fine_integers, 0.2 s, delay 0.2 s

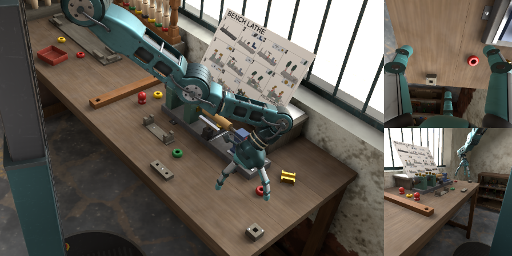R 496 -200 100, 0 0 -100, 100 0 0, 148, tips 0 -84 153, 73 42 153, -73 42 153. Base. Camera -12 -1047 1093, 27 72 -64, 95 -30 7
49594,-19966,10017,-22187,-22192,43,14780,0,-8415,15254,7269,4197,15261,-7270,4197,15260,0,0,0

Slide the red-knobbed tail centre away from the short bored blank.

50019,-19857,11096,-20605,-23418,-333,13732,0,-7458,15254,6464,3744,15261,-6465,3744,15261,-33,0,0
